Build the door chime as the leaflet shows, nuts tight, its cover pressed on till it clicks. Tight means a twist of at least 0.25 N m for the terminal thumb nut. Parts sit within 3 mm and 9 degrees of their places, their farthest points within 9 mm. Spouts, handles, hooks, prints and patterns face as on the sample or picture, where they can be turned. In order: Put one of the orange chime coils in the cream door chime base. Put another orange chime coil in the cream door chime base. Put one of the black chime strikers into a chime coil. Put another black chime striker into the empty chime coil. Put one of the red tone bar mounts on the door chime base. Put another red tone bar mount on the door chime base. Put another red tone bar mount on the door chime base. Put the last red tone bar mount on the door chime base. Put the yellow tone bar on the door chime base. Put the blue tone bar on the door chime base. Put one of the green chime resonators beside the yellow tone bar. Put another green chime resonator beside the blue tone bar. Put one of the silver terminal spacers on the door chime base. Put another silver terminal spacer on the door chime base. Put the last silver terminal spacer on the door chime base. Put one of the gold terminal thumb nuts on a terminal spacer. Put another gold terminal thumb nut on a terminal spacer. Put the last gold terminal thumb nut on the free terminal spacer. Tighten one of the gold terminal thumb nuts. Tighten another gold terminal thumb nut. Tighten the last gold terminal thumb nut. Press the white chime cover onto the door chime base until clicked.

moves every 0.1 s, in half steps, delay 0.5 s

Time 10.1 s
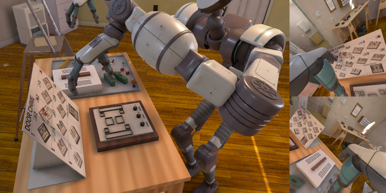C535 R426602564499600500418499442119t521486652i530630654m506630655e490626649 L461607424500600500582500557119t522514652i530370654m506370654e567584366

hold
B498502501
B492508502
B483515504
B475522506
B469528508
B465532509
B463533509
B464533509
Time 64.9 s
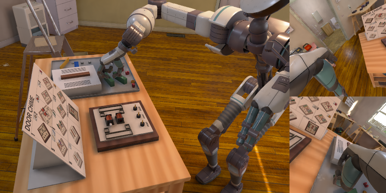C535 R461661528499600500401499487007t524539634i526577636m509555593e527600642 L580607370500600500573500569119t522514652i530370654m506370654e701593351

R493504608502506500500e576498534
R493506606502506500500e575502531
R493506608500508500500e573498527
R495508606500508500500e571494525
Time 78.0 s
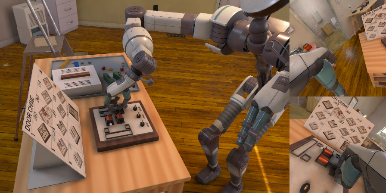C535 R474669467491600497405491470000t524545634i527569637m509554593e492603592 L580607370500600500573500569119t522514652i530370654m506370654e701592351

Rm500500496
R500500496
R503500490m500500496
R506498483
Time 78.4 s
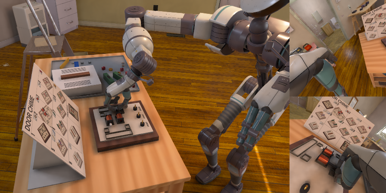C535 R474669467491600497405491470000t524544633i528568636m509554589e492604592 L580607370500600500573500569119t522514652i530370654m506370654e701592351

R507498477e491496473
R507500475m500502498e490492469
R507500477e491496473
R506500481
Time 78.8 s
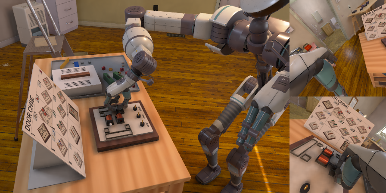C535 R474669467491600497405491470000t524544633i527568636m509554585e492604592 L580606370500600500573500569119t522514652i530370654m506370654e701592351

R504500484
R503500490
hold
R500500498
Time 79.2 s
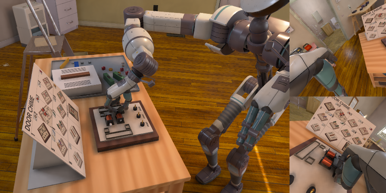C535 R475669463491600497405491470000t524545633i527568636m509554582e490603587 L580606370500600500573500569119t522514652i530370654m506370654e701592351

hold
hold
Rt500502499i500498499
Rt500501500i500499500
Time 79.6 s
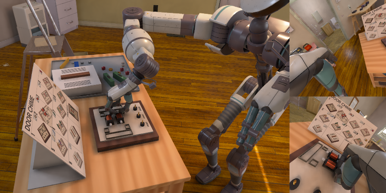C535 R476669460491600497405491470000t524545633i527568636m509556580e489603584 L580607370500600500573500569119t522514652i530370654m506370654e701592351

Rt500499500i500501500
hold
Rt500498500i500502500
Rt500498500i500502500
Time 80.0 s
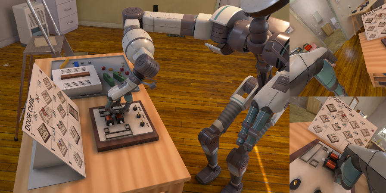C535 R476669459491600497405491470000t524545633i527568636m509556580e489603584 L580607370500600500573500569119t522514652i530370654m506370654e701592351

Rt500495500i499505500m500500501
Rt500497500i499506500m500499506
Rt500499500m500500507
Rm500500507
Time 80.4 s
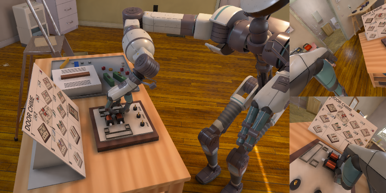C535 R476669459491600497405491470000t524544633i527569636m509556580e489603584 L580607370500600500573500569119t522514652i530370654m506370654e701592351

Rm500500507
hold
hold
R500498502
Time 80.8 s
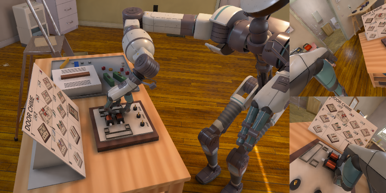C535 R476669459491600497405491470004t524540633i527575636m509555584e489603584 L580607370500600500573500569119t522514652i530370654m506370654e701592351

R500494502
R500480502m500500501
R500466500
R500452498
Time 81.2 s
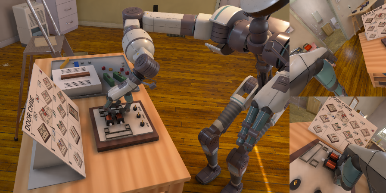C535 R476669459491600497405491470004t524541633i526576636m509555592e489603584 L580607370500600500573500569119t522514652i530370654m506370654e701592351

R500448498502500500500
R500464498e499478496
Re499488496
R500500500
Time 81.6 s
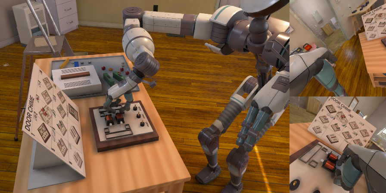C535 R476666460491600497405491470004t524541633i526576636m509555593e489603584 L580607370500600500573500569119t522514652i530370654m506370654e701592351

hold
hold
hold
Rt501499501i500501502
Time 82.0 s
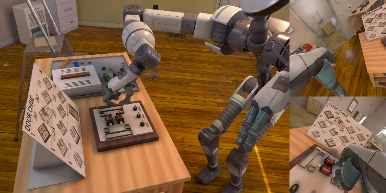C535 R476658459491600497405491470004t524541633i526576636m509555593e489599584 L580607370500600500573500569119t522514652i530370654m506370654e701592351

Rt501492509i498512512
Rt500474519i495532519
Rt498455518i496545514
Rt500456509i498538504
Rt499472500
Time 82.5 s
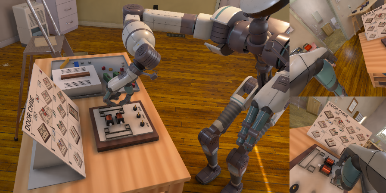C535 R476657459491600497405491470004t524541634i526576636m509555593e489599584 L580606370500600500573500569119t522514652i530370654m506370654e701593351

Rt498487498i500509498
hold
hold
hold
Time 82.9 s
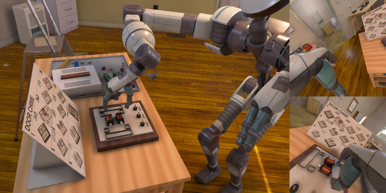C535 R476658459491600497405491470058t523507654i521615655m509555593e489599584 L580607370500600500573500569119t522514652i530370654m506370654e701593351

R498488516500498500500t500506501i500491502
R498476534t500509501i500488502
R497472560500496498500t500512501i500486502
R496476580500494498500t500511500i500489500
R494482596500492498500t500511500i500489500e549492609
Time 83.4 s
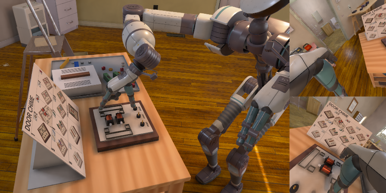C535 R476658459491600497405491470085t521486652i522630652m509555593e489599584 L580607370500600500573500569119t522514652i530370654m506370654e701593351

R495486606500492498500t500511500i500489500
R494488610500492496500t500511500i500489500
R494494610500492496500t500511500i500489500
R494494610500492496500t500511500i500489500
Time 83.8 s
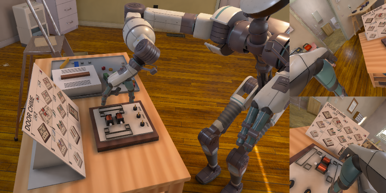C535 R476654466491600498406491468071t522495653i522618655m509555593e492598592 L580607370500600500573500569119t522514652i530370654m506370654e701593351

R494496610502492496500t500511500i500489500
R494498610502492498500t500510500i501489500
R494500610500494498500t500509500i501489500
R494502610500494496500t500509500i501495500
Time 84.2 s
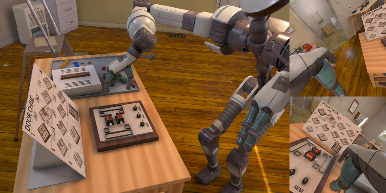C535 R475651485492600497407492464053t522507653i522606655m509555593e504597616 L580607370500600500573500569119t522514652i530370654m506370654e701592351

R494504610500492496500t500509500i501495500e604512575
R494506610500492498500t500506499i501492499m500500499e605518565
R494508610502492498500t500499500i500499500m499500500
R494510610502492496500t499500500i499500500
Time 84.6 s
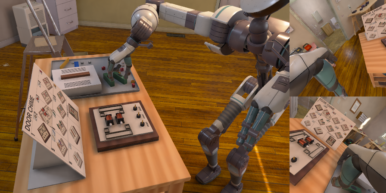C535 R474650511494600498410494457030t522522653i522591655m509555593e523599638 L580607370500600500573500569119t522514652i530370654m506370654e701592351

R494512610502492496500t500504499i500496499
R493514608500492498500t501517496i502483496m500500496e592506536
R495520606500494498500t500501500i500502500m501500500e583510526
R494528600500494498500t500497501e572504521
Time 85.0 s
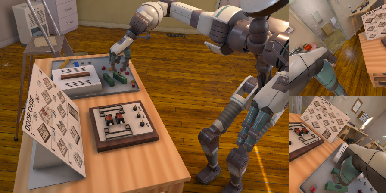C535 R473650532496600498412496453018t522531653i523584655m509555593e545601654 L580607370500600500573500569119t522514652i530370654m506370654e701592351

R495534588502494498500m500500502e559504515
R496540562502496498500t500497501i499504501
R500544534
R499526512
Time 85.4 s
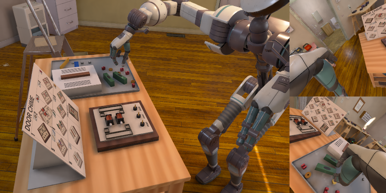C535 R471653558498600499415498447008t522536652i524576653m508555592e566602663 L580607370500600500573500569119t522514652i530370654m506370654e701592351

R500512504
hold
hold
R505508489500498500500
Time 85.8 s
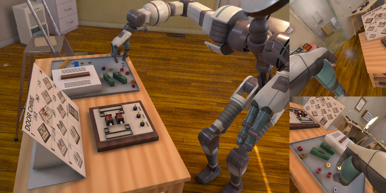C535 R471660576499600500417499444014t521534653i523583654m509555593e578603667 L580607371500600500573500569119t522514652i530370654m506370654e701592351

R510516481
R510522481
R510524487e498506500
R505524493
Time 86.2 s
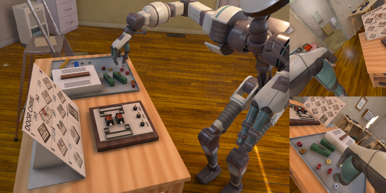C535 R471664578499600500417499444015t521533653i523583655m508555593e579603667 L580607370500600500573500569119t522514652i530370654m506370654e701592351

R502520498
R500518500
R500512500
R500506500
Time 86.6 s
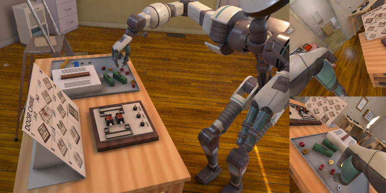C535 R472666575499600500418499443015t521533653i523583655m508555593e578602667 L580607370500600500573500569119t522514652i530370654m506370654e701592351

hold
hold
Rt500502500i500498500
Rt500506500i501495500
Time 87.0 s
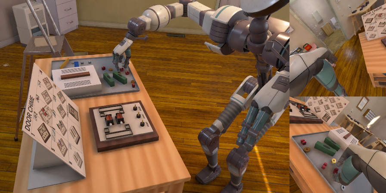C535 R473671574499600500418499443015t521533653i523583655m508555593e578603667 L580607370500600500573500569119t522514652i530370654m506370654e701592351

hold
Ri501495500
Rt500504500i500495500
Rt500504500i500495500
Rt500499500i500499500
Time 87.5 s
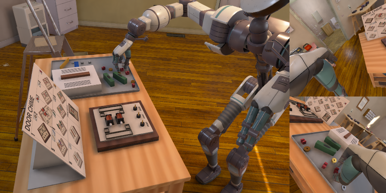C535 R473672574499600500418499443014t521534653i523582655m508555593e578603667 L580607370500600500573500569119t522514652i530370654m506370654e701592351

Rt501503499i501496499m500500499
R500502500t501508497i502492497m500499496
Rt501512496i502489496
Rt501511497m500500496
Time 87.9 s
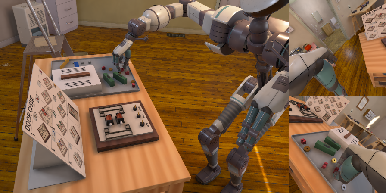C535 R473672574499600500418499443006t521540653i524576655m508555593e578603667 L580607370500600500573500569119t522514652i530370654m506370654e701592351

Rt501511497m500500496
Rm500500496
Rm500500496
Ri501490497m500500496
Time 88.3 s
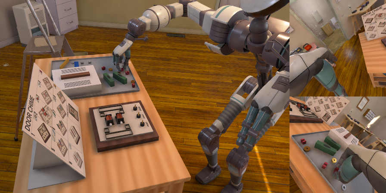C535 R473672574499600500418499443004t522540653i524575655m508554590e578603667 L580607370500600500573500569119t522514652i530370654m506370654e701592351

R500498500
R500484498m500500496
R501470494
R499460478500494500500e486506496
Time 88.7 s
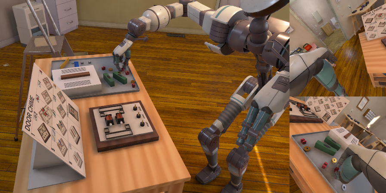C535 R473672574499600500418499443003t521541653i524575654m508554585e578603667 L580607370500600500573500569119t522514652i530370654m506370654e701592351

R497456457500490500500m500501498
R496456431500484500500
R495462411500478500500
R495468397500474500500e413498471
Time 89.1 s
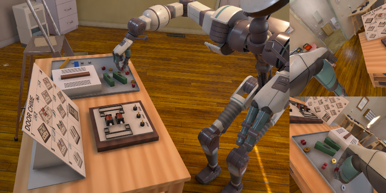C535 R473670574499600500418499443003t521541653i524575654m509554581e578602667 L580607370500600500573500569119t522514652i530370654m506370654e701592351

R495472393498472500500e411502467
R495478391498472500500e406498460
R495484391498472500500e405494454
R496484389498472502500e406492448
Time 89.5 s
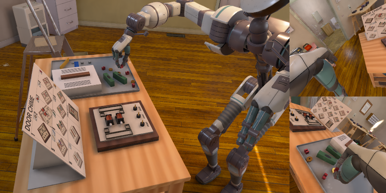C535 R472661563499600500423499436004t521541653i524575654m509555579e572602665 L580606370500600500573500569119t522514652i530370654m506370654e701592351

R496488389498472502500
R496488389498474500500
R494492388498474500500
R496494389498472500500
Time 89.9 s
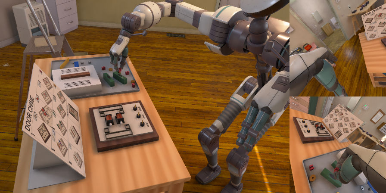C535 R471655540499600499438499422004t521541653i524575654m509555578e553602658 L580606370500600500573500569119t522514652i530370654m506370654e701592351

R496494389498472502500
R496494389498472502500
R496496389498472500500e422490412
R494498388498472500500e427488406
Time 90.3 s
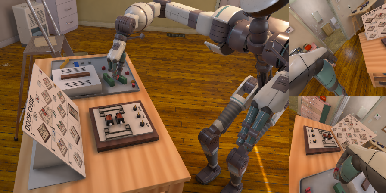C535 R470653517499600498455498411004t521541653i524575654m509555578e533600646 L580607370500600500573500569119t522514652i530370654m506370654e701592351

R494498388498472502500e432490401
R496500389498472500500e438494400
R496502389498474500500e443498394
R496504389498474500500e448502395
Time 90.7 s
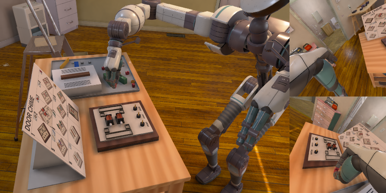C535 R469651493499600498474498403004t521541653i524575654m509555578e514598630 L580606370500600500573500569119t522514652i530370654m506370654e701592351

R496506389498472502500e455504394
R493506390498472502500e460506386
R495506395498474500500e467508391
R497516413498478500500t503511497e476514404
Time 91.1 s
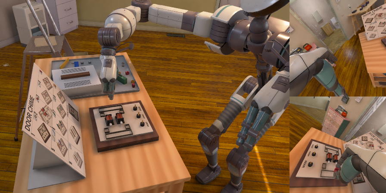C535 R468651469500600497495497400004t521541653i524575654m509555578e500596609 L580606370500600500573500569119t522514652i530370654m506370654e701592351

R496520431498484502500
R497522459498492502500
R500528486
R500520498
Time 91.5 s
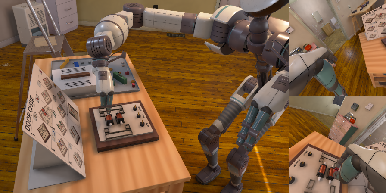C535 R467652445501600496515496401004t521541653i524575654m509555578e489597585 L580606370500600500573500569119t522514652i530370654m506370654e701592351

hold
hold
hold
R500512502500498500500
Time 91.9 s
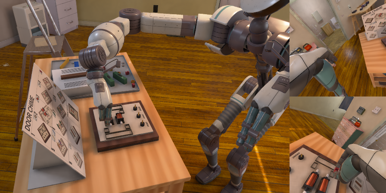C535 R467657433501600496525496403004t522541653i524575654m509555578e486600569 L580607370500600500573500569119t522514652i530370654m506370654e701592351

R500522502
R500526502
R500520500
R500514500
R500510500
